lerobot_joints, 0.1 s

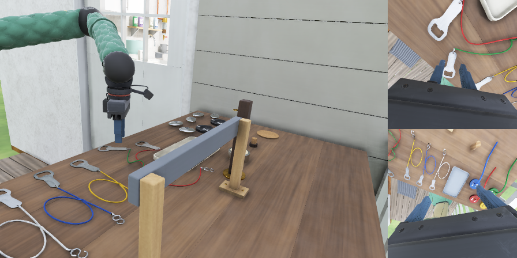R joints 150 64 -125 115 -60 99 -134, 592 -389 352, 0 0 -100, 0 -100 0, 110. L joints 107 31 -110 108 101 -75 71, 717 43 47, 0 0 -100, -3 -100 0, 36. Torso joints 557. Camera 827 -702 348, 15 93 -33, 99 -13 9
{"right_j1.pos": 149.8, "right_j2.pos": 64.0, "right_j3.pos": -124.8, "right_j4.pos": 115.0, "right_j5.pos": -60.2, "right_j6.pos": 99.0, "right_j7.pos": -134.4, "right_grip.pos": 100, "left_j1.pos": 107.5, "left_j2.pos": 31.4, "left_j3.pos": -110.5, "left_j4.pos": 108.0, "left_j5.pos": 100.7, "left_j6.pos": -75.1, "left_j7.pos": 71.0, "left_grip.pos": 33, "t1.pos": 557.1}

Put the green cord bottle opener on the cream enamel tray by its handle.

{"right_j1.pos": 149.8, "right_j2.pos": 64.0, "right_j3.pos": -124.8, "right_j4.pos": 115.0, "right_j5.pos": -60.2, "right_j6.pos": 99.0, "right_j7.pos": -134.4, "right_grip.pos": 100, "left_j1.pos": 106.4, "left_j2.pos": 31.1, "left_j3.pos": -112.2, "left_j4.pos": 107.9, "left_j5.pos": 99.2, "left_j6.pos": -73.2, "left_j7.pos": 71.8, "left_grip.pos": 28, "t1.pos": 556.8}
